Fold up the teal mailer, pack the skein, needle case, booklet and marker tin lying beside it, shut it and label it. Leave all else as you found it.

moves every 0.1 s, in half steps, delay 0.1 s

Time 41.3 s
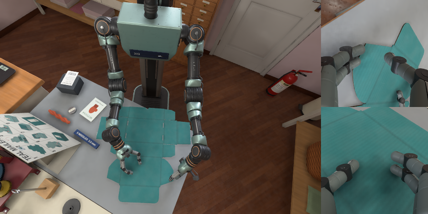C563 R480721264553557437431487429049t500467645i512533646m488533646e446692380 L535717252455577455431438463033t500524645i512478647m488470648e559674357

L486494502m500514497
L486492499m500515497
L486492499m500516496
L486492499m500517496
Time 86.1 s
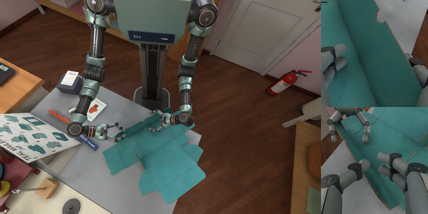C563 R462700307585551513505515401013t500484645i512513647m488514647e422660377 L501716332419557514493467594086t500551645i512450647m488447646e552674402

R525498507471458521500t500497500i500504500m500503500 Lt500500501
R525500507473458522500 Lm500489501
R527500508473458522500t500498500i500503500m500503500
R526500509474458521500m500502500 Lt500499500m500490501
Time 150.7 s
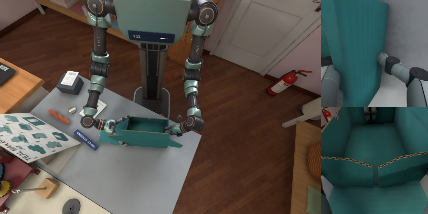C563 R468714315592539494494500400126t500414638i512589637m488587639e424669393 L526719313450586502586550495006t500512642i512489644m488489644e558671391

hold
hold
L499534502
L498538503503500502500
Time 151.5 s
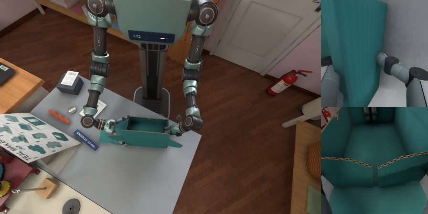C563 R468714315592539494494500400126t500414638i512589637m488587639e424669393 L527720313453588501588547495005t500510642i512488644m488488644e556671391

L495536504503500492500
L493536502502500494500
L493534502502500497500
Lt500480489
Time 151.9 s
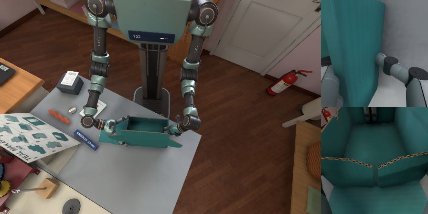C563 R468715315592539494494500400126t500414638i512589637m488587639e424669393 L527720313458591501591542495004t500509641i512488644m488488644e554671391

L495532504503500500500
hold
hold
L495536504
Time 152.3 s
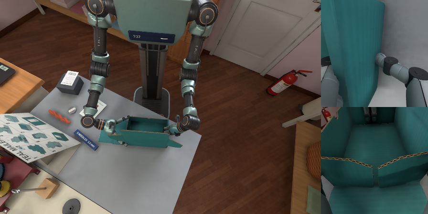C563 R468715315592539494494500400126t500414638i512589637m488587639e424669393 L527720313459591501591541495003t500508640i512488644m488488644e553671391

L493540502
L495544504
L495548504
L493548502504500495500
L493546502503500492500
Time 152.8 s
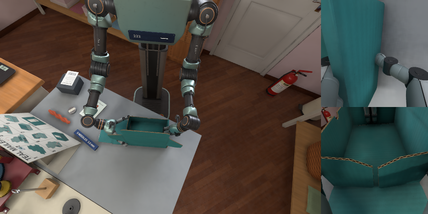C563 R468714315592539494494500400126t500414638i512589637m488587639e424669393 L527721313459591500591541495003t500508640i512488644m488488644e553671391

L493546502504500495500
L493544502504500498500t500482492
hold
hold
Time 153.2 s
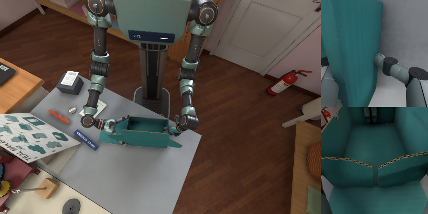C563 R468714315592539494493500400126t500414638i512589637m488587639e424669393 L527721313463593500593537495002t500507639i512488644m488488644e552671391

L493544502504500505500
L495542504504500508500
L495542504504500511500
L495542504505500514500
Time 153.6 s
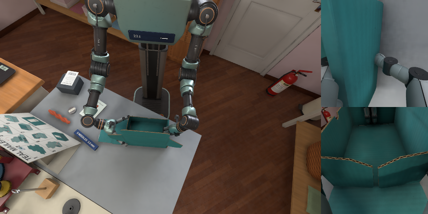C563 R468714315592539494493500400126t500414638i512589637m488587639e424669393 L527721313462592500592538495002t500507639i512488644m488488645e552671391

L495542504504500515500
L496542502505500516500
L498540503505502519500
L498540503506502522500
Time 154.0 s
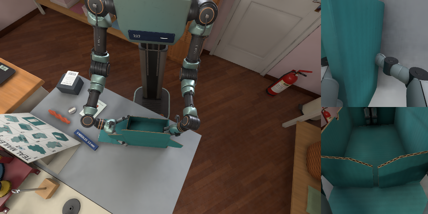C563 R468713315592539494493499400126t500414638i512589637m488587639e424669393 L527721313458591500591542495003t500508639i512488644m488488644e554671391

L498540503505502524500
L499540502505502526500
L500540503505502529500
L500538503505502529500
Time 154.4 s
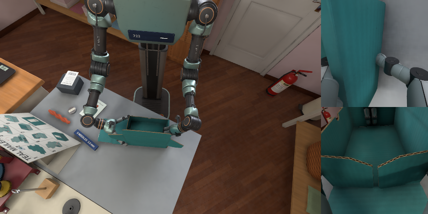C563 R468713315592539494493499400126t500414638i512589637m488587639e424669393 L526721313455589501589545495003t500509639i512489644m488489644e556671391

hold
hold
hold
Rt500517508i500491505m500477509 L500532503505502516500t500483494i500514495m500514495
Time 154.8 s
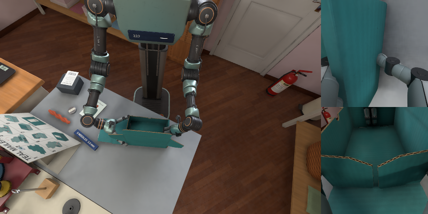C563 R468713315592539494493499400126t500414638i512589637m488587639e424669394 L526721313453588501588547495004t500510640i512489643m488489644e556671391

Rt500515507i500492504m500479509 L500522503504502508500t500485496i500512496m500512496
Rt500514506i500493503m500480508 L498514503503502502500t500487497i500510497m500511497
Ri500494503m500481508 L496506502503502502500t500489498i500510497m500510497
Rt500513506m500482507 L495498504503502500500t500491498i500510497m500510497
